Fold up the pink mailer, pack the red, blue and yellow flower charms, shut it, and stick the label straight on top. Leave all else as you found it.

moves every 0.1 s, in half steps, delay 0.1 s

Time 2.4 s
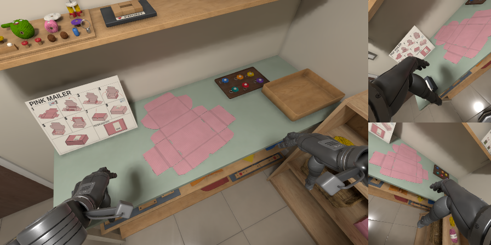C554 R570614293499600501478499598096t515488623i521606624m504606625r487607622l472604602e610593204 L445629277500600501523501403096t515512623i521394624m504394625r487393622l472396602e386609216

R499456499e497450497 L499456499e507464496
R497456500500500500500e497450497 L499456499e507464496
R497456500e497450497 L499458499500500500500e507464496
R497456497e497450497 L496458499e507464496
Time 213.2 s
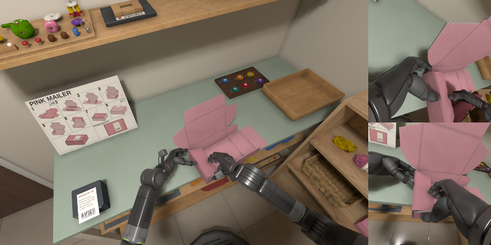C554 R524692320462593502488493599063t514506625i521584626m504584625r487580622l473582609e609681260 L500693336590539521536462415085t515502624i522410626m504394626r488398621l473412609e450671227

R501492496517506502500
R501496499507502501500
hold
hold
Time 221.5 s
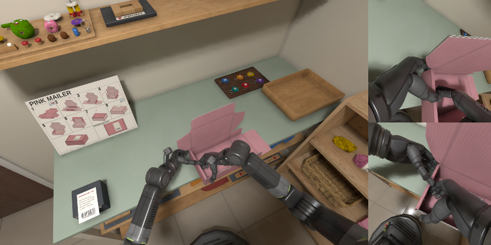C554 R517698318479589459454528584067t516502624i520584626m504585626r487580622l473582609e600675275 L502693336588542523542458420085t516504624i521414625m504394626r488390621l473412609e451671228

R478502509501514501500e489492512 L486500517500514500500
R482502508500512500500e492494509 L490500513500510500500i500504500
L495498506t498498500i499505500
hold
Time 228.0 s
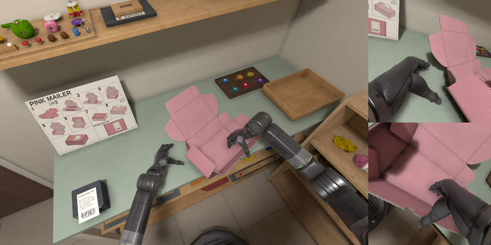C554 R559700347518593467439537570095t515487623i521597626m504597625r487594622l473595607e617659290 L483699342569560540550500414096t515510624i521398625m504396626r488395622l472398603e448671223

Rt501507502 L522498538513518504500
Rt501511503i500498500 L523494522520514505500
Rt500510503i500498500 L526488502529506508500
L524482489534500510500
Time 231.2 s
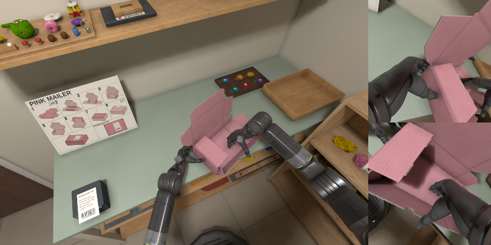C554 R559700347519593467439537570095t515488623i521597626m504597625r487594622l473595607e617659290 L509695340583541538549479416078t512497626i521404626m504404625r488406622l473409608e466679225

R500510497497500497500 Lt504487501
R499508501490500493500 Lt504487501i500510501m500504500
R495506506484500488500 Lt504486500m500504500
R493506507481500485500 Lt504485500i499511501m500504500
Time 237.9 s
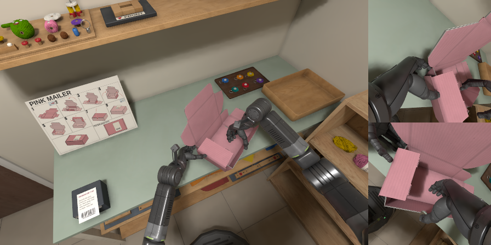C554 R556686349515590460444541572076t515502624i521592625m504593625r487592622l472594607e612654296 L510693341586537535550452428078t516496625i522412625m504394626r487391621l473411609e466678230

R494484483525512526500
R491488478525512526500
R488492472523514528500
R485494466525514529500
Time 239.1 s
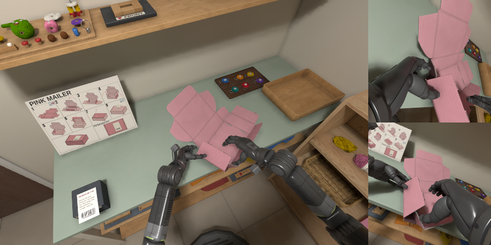C554 R543682332456589514464469588075t515502624i521592625m504592625r487592622l472594607e626678256 L510693341586537535550452428077t516495625i521413625m504394626r487391621l473411609e466678230

R474532495493504499500
R478528506487504496500
R481522512486504495500
R485514510490504496500
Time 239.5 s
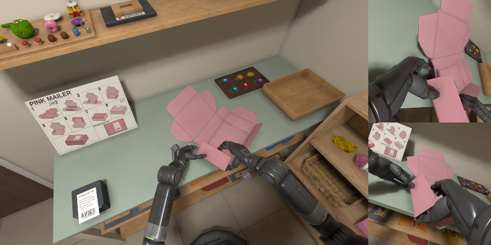C554 R537689331456589511467472590075t515502624i521592625m504592625r487592622l472594607e619681253 L510693341586537535550452428077t516495625i521413625m504394626r487391621l473411609e466678230

hold
hold
hold
hold
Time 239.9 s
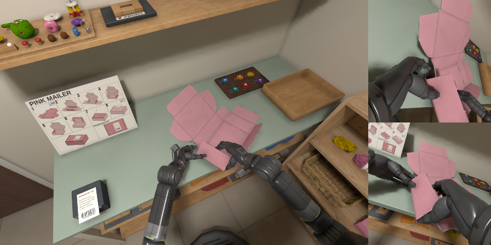C554 R535690332457590509468475591075t515502624i521592625m504592625r487592622l472594607e617681254 L510693341586537535550452428077t516495625i521413625m504394626r487391621l473411609e466678230

hold
R500500500
R503500500
hold
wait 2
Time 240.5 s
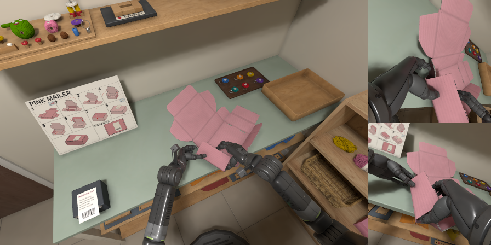C554 R536690332457590509468476591075t515502624i521592625m504592625r487592622l472594607e618681254 L510693341586537535550452428077t516495625i521413625m504394626r487391621l473411609e466678230

R520490491t500496500i500503500m500504500r500504500l500503499 L485492483t499510499i499489500m500507499r500510500l500492497
R541478486t500492500i500507500m500508500r500508500l500506497 L468488470502500504500t499515498i499485500m500501499r500504500l500487494
R548460493t500493500m500507500 L457492467507498515500i500489500m500499500
R543446507499500499500 L457500476515496525500t500507499i500495500l499493496
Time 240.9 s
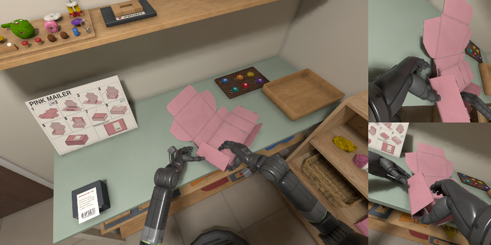C554 R541688330457590509468475591086t515496624i521597625m504597625r487598622l473597606e621681253 L506692338585539536551454427093t515506624i521400625m504398625r487397621l473402606e464678227

R537448522497496497500i500501500 L463506490518496531500i500497500m500499500
R535460530496492493500 L469510498516496529500l499496498
R531478535491486483500 L477510503513496524500
R526490536487478476500 L485510505512496519500
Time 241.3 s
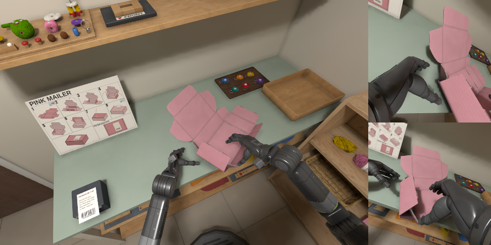C554 R549678335462592504462480591090t515494624i521599625m504599625r487600622l473597606e628674263 L498694336574551544561476425096t515511623i521398625m504395625r487395621l472398604e461679220

R525496538487474473500 L489508506510496518500
R524498536485474472500 L489508506510496518500
R524498536485474472500 L490506505509498517500
R524498536485474472500 L492506503509498517500
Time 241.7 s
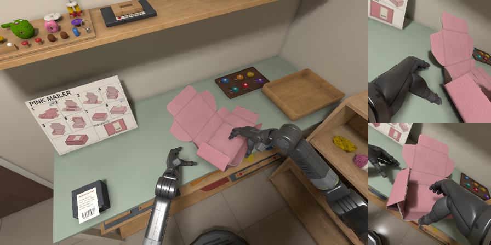C554 R555679342479597491446497584090t515494624i521599625m504599625r487600622l473597606e630667275 L495695338567556549565488425096t515511624i521398625m504395625r487395621l472397603e462680219

R527500539487474473500 L493506502509496517500
R528502540487474473500 L493506502509496517500
R534508546485474472500 L495506506
R538514553485474472500 L493506510
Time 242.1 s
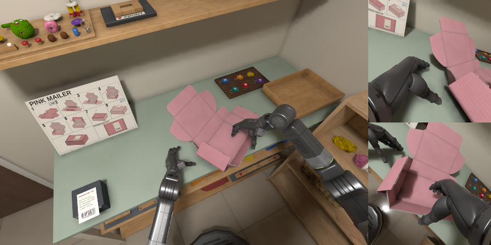C554 R561679350500598478433516573090t515494624i521599625m504599625r487600622l473597606e627658288 L494697339559560553567500426096t515511624i521398625m504395625r487395621l472397603e465681218

R537522551485474472500 L495504511
R531532543488474475500 L497504509
R518546525492482482500
R506556508497492489500 L500498500
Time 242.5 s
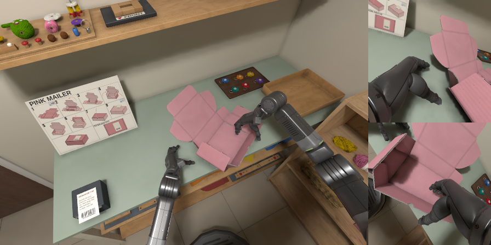C554 R570685359523593470426536557090t515494624i521599625m504599625r487600622l473597606e619649298 L493699341559560553567500426096t515511624i521398625m504395625r487395621l472397603e465681220

R496560502
R492556503501498499500
R489544506
R489532506
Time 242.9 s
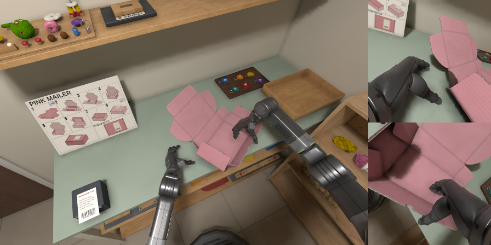C554 R569698361527592470426540555091t515494624i521599625m504599625r487600622l473597606e614651298 L493699341559560554567500426096t515511624i521398625m504395625r487395621l472397603e466681220

R492516503
R496508499
Rt500505501m500504500
R500506497
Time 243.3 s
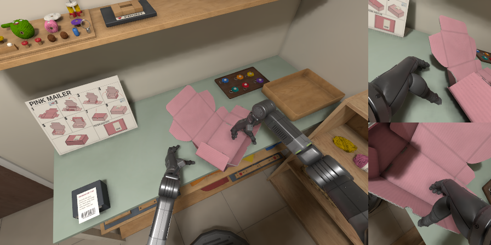C554 R568699362526592471426538555092t515491623i521599625m504596625r487600622l473597606e613651298 L493699341559560554567500426096t515511624i521398625m504395625r487395621l472397603e466681220

Rt501506502m500505500r501500499
Rt501507502m500506500
Rm500507500
Rt500509502 L497500500
Rm500507500
Rt500509502m499508500
Rt501509502 L497498500
Rt501509502m499508500
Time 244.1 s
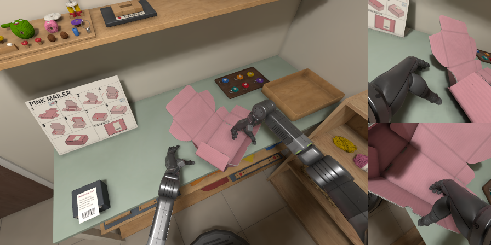C554 R568699361526592471426539555091t515492624i521599625m504598625r488600621l473598606e613651298 L493699341559560554567500426096t515511624i521398625m504395625r487395621l472397603e465681220

Rt500509502
Rm500508500
Rm500508500 L505502513503506500500
Rt500509501 L511504535503516500500
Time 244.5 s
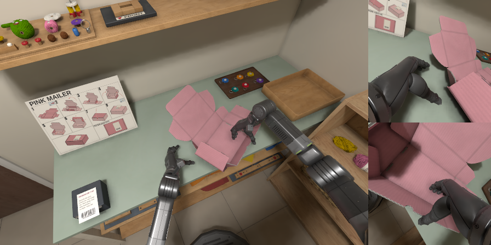C554 R568699361526592471426538555090t515494624i521599625m504599625r488600621l473598606e613651298 L493698341559560554567500426096t515511624i521398625m504395625r487395621l472397603e465681220

L515502545507520501500
L515496536514518508500
Rt500506501 L520492516522512512500
Rt500505501m499508500 L525486499529504516500
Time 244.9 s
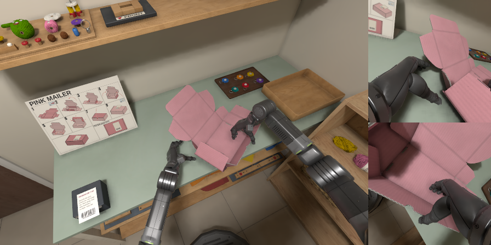C554 R568699362526592471426538555088t515497625i521599625m504599625r488600621l473598605e613651298 L496699348564559550558506419096t515511624i521398625m504395625r487395621l472397603e461677227

L528482491533500517500
Rt500504501 L528480488534498519500
L534482488529502513500i501497499
Rt500503501m500508500 L543490486517508502500
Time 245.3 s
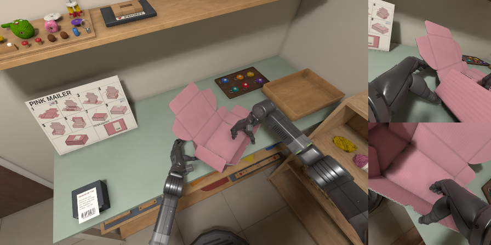C554 R568699362526592471426538555088t515496625i521599625m504599625r488600621l473598605e613651298 L500696347558554561555530422096t514511623i520398625m504395625r487395621l472397603e469681222

L546496489503510491500t501500500
L541500492487508482500i502497499
L535502498475504477500e486492517
L531504499471502473500t502500500
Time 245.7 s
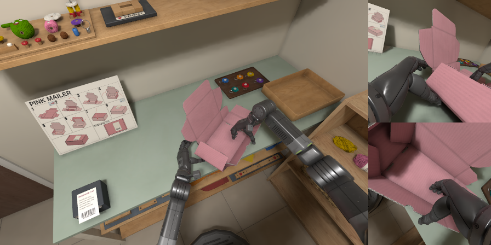C554 R568699362526592471426538555090t515495625i521599625m504599626r488600621l473599605e613651298 L510694344564550559552528419096t514511623i521396625m504395625r487395621l472397603e471682222

Rt501504501m500509499 L533504501471500473500
L531502502471498473500i501499500
L527500503478498479500t503500500i501500500
Rt500504501 L517500502488498489500
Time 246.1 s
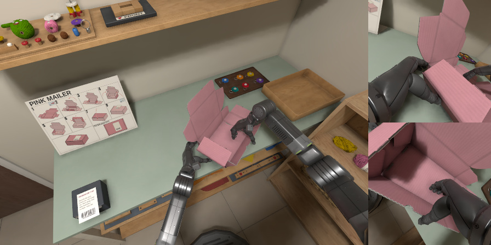C554 R568699362526592471426538555090t515494625i521599625m504599625r488600621l473599605e614651298 L515695344572548550555504417096t514510623i521393624m504395625r487395621l472397603e472681224

Li501504501
Li501505502
Lt503500500i500505502
Li500505502
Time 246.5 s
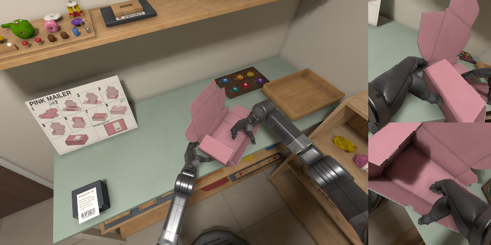C554 R568699362526592471426538555090t515494625i521599625m504599625r488600621l472599605e613651298 L517695344574547549557498418096t514510623i522392623m504395625r487395621l472397603e473681225

Li500506502
Li500506502
hold
Lt503499500
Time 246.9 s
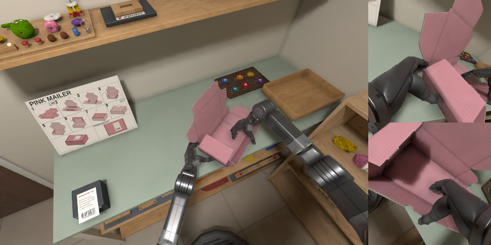C554 R568699362526592471426538555090t515494625i521599625m504599625r488600621l472599605e613651298 L517695344574547549557498418096t515510623i522395625m504395625r487395621l472397603e474681225

L501500501499500499500t502492502m500503500r500504500l500502501
L503502503494496492500t501490501i499502500m500509500r500510500l500506503
L503504506488492483500t500491501i499501500m500512500r500513500l500508504
L503504508484490479500m500510500r500506500
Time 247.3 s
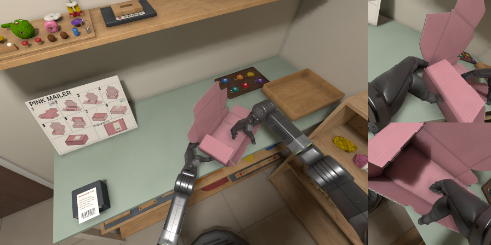C554 R568699362526592471426538555090t515494625i521599625m504599625r488600621l472599605e613651298 L517695344574546549557496418093t515506624i521396625m504399625r487400621l472399604e474682225

L502502507482490481500t501493500m500499500r500504500l501505502
Rt500504500m500508500 L502498507483490484500t502483502i500510503m500504501r500499500l500501500e507496513
L502496507484490485500t503467499i500519503m500509500e496494516
Lt505455494i500527503m500515500
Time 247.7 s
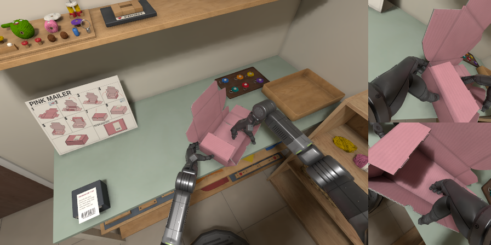C554 R568699362526592471426538555089t515495625i521599625m504600625r488600621l472599605e613651298 L518695346576541550561478424079t512495625i521400626m504403625r487407621l472406607e477681228

L503498503
Lt506473492i499522497m500516499r500504500l501503502
Rt501502501m501509500 Lt505490496i499517496m500514498r500510500l501509502
Rm502509499 Lt505501500i500511497m500511499r500514500l500514502
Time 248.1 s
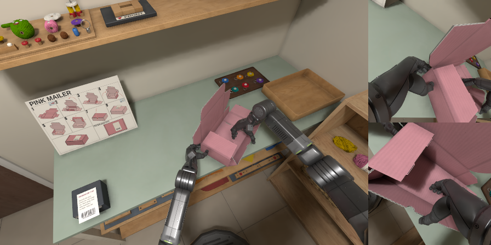C554 R568699362526592472426538556089t514496624i521599625m503599625r488600621l472599605e614651298 L517695346577541550562474426035t511465621i521415628m504414625r487407621l472406607e476681228

Rt502502501 L506496503500498500500t505508502i500505498m500506499r500513500l500512501
R494508497494500495500t502502501i500495500m501498500r499494501l500495502 L506496503t504512503i500499500m500502500
R489506500488500489500t502501500m501496500 Lt504508503i500502500m500504500l500503500
R486504503485500483500i500496500m500495501r500494500l500495502 Lm500505500r500506500l500506500
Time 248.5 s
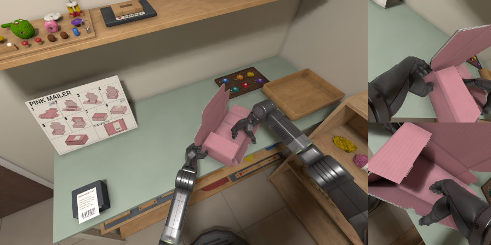C554 R568699362528591470427540555090t513492624i521596626m503597625r487596622l473595607e611650299 L517695346576541550562474426034t511470622i521421625m504421625r487423621l473421609e476681228

R486504503484500482500i500496500m501495501r500496500 Lt504504502
R486502503485500481500t502512502m501499500r500496500l499500500 Lt504504501i500501500m500503500
R487504502485500481500t502529503i500490501m501496500
R487502502485498481500t503544499i500483500m500493499 Lt504503501i500499500
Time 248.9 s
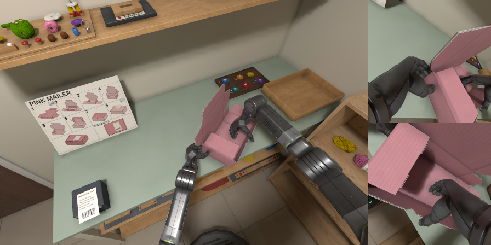C554 R566699364536585463432552552081t514494624i520590626m504590625r487591622l473590609e603645303 L517695346576541550562474426035t511474623i521423625m504424625r487428621l472426609e477681228

R490502502484500482500t503541498i500484500 Lt504503501
R493502502488500486500t503531494i500486498m500490499r500498500l500501500
R490504499t502488499i501511500m500503501
Rt502472499i501518500m500509501r500502500l499504499 Lr500499500
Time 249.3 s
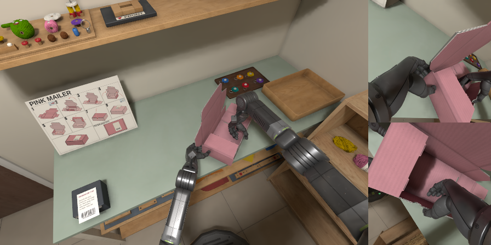C554 R566698364546576455439565546032t514529624i520571625m504580624r487588622l473589609e589636308 L517695346576541550563474426040t513478624i521422625m504423625r487429621l472426609e477681228

Rt503468499
Rt502479497m500508500r500506500
Rt500495499i500507499m500507500r500506500
Rt499506501m500507500
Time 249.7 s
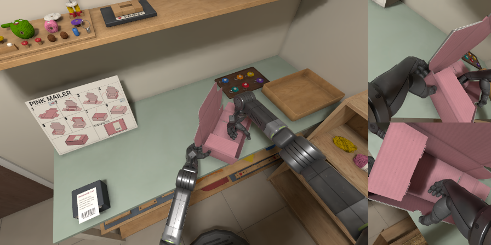C554 R565698365547576455439565546077t516494623i521586626m504586625r487588622l472591609e589636308 L518695346576541550562474426041t513479624i521422625m504424625r487428621l472426609e477681228

R500498500500500500500t499509502i500507500m500508501r501506500 L500498500
Ri500507500
Rt500504501i500507500m500508501r500506499
Rt500504500m500506500r500504499
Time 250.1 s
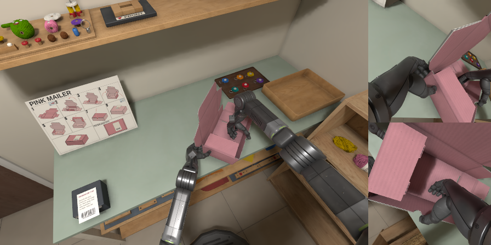C554 R565698365547576455439565546074t515501624i521590626m504590626r488592622l472591608e589635308 L518695346576541550562474426041t513479624i521422625m504424625r487428621l472426609e477681228

Rt500504500i500505499m500506500
R498506496t500504500i500505499r500502500
R497512492497500500500r500501500
R497516489496500499500t501504500
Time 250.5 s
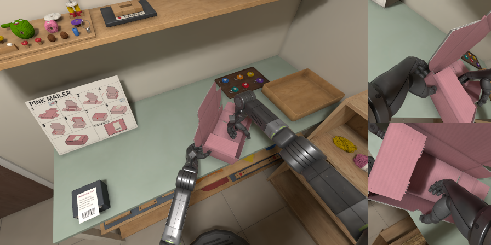C554 R565698365547576455439564546073t515502624i521590625m504590625r488593621l472591608e589635308 L518695346576541550562474426042t513479624i521421625m504423625r487428621l472426609e477681228

Rr500501500
R498516490t501505501m501507500
Ri501506499
Rt501506501i501507499m501508500r500501501
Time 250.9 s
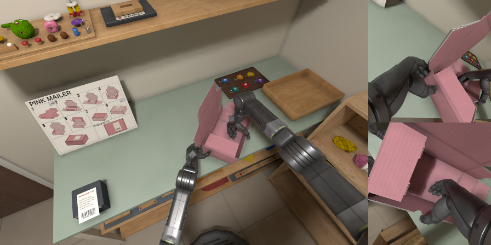C554 R564698365547576455439564546073t514501624i520589625m503589625r487591621l472591608e588635308 L518695346576541550562474426042t513479624i521421625m504423625r487428621l472426609e477681228

Rm501509500
Rt501507501i501508500 Le482494505
Rt502508501 Le455486513
Rm501510501 Le438478519
Ri502509499m501509500r500502500 Le438474522
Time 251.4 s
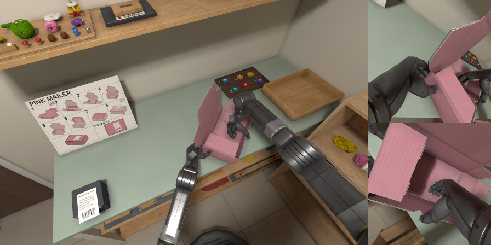C554 R564698365547576456439564546073t514502624i520589626m504589625r487591622l472591608e588635308 L518695346576541550563474426042t513479624i521421625m504423625r487428621l472426609e473680229

Le440470523
Rt502508500m501510500 Le444466524
Le454468522
Ri502509499
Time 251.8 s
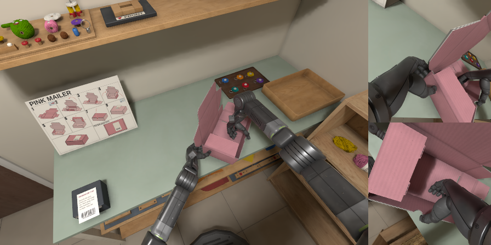C554 R564698365547576455439564546072t515502624i520589626m504590625r488591622l472591608e588635308 L518695346576541550563474426042t514479624i521421625m504423625r487428621l472426609e461674234

Ri502510499m501510501
hold
hold
Rr500502499 Lt503515500i500502500m500486500r500485500l500492500
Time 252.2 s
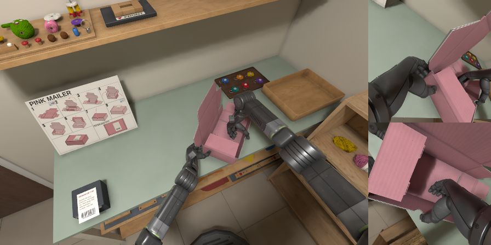C554 R565698365547576456439564546070t515505624i521589626m504590625r488591622l472591608e588635308 L518695346576541550562474426042t514479624i521421625m504423625r487428621l472426609e458672235

Rt501505501 Lt506529499i501503500m500483501r501483501
Ri503511498m501511501 Lt510529499i501504500m500482501r501483500l500493500
Rr500501500 Lt509524497i501505500m500489499r500486500
Rt501505500 Lt503520494i500506500m500497499r500489500
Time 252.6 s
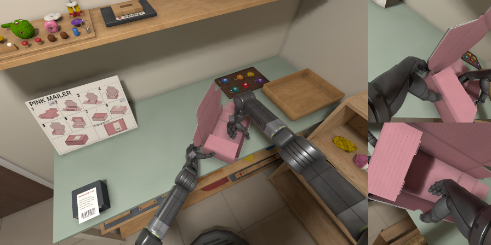C554 R564698365547576456439564546070t515504625i521589625m504589625r488592621l472591608e588635308 L518695346576541550562474426079t521507624i521421626m504405627r488409622l472418609e458672235

Rt501504500 Lt494513495i500507499m500501499
Rr500500501 Lt492499499i499507499
Ri501511499m501512500 Lt492484504
hold
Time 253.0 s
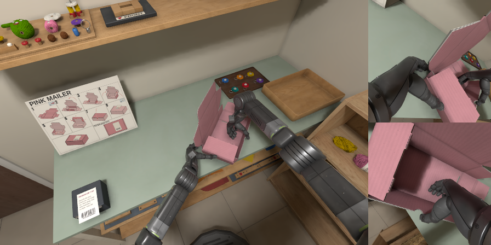C554 R564698365547576456439564546070t515504624i522590625m504589626r488591622l472591608e588635308 L518695346576541550562474426088t515517621i521423625m504404625r488400622l472418609e458672235

Rr499500500
Rt500503501r500500499
hold
hold
